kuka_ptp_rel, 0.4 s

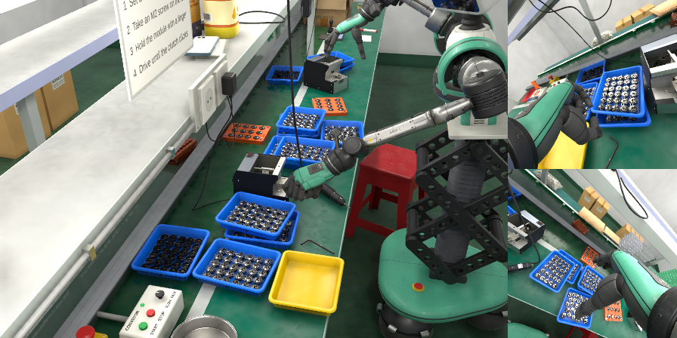R joints 122 17 -83 106 80 -96 87, 426 61 393, 0 0 -100, 100 0 0, 96, tips 15 -12 123, 21 106 124, 4 106 125, -13 107 122, -28 104 102. L joints 24 105 -45 99 61 -18 59, 482 565 145, 23 -5 -97, -89 -42 -18, 11, tips 17 -27 106, 18 -63 107, 6 -43 74, -10 -40 66, -21 -39 59. Torso joints 243. Camera 278 1743 952, 23 -83 -51, -97 -26 -2

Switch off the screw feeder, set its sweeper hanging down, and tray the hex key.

L: PTP_REL {A1 2.61, A2 0.02, A3 -8.37, A4 1.92, A5 -11.75, A6 -9.88, A7 18.44}
L: GRIP(8.4)
L: SET_thumb({thumb_x -0.1, thumb_y -0.1, thumb_z -0.1})
L: SET_index({index_x 0.2, index_y -0.4, index_z -0.4})
L: SET_middle({middle_x 0.0, middle_y 0.6, middle_z 0.6})
L: SET_ring({ring_x 0.8, ring_y 0.0, ring_z 0.5})
L: SET_little({little_x -0.2, little_y 0.5, little_z 0.2})
